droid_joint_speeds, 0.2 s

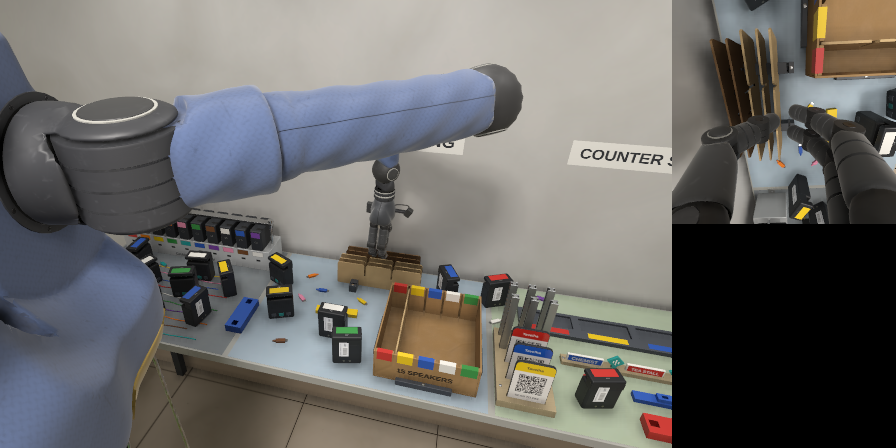R joints 92 61 -119 88 -63 2 -43, 732 -583 168, 0 1 -100, -94 34 1, 10, tips 0 -17 177, 15 15 178, -15 15 178. Torso joints 923. Base. Camera -378 -494 923, 86 4 -51, 4 -100 -1

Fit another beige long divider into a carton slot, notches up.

[0.01, -0.10, -0.02, -0.12, 0.01, 0.05, -0.42, 0.94, 0.000, 0.000, 0.000, 0.000, 0.000, 0.000, 0.000, 0.000, 0.000, 0.000, 0.000, 0.000, 0.00]
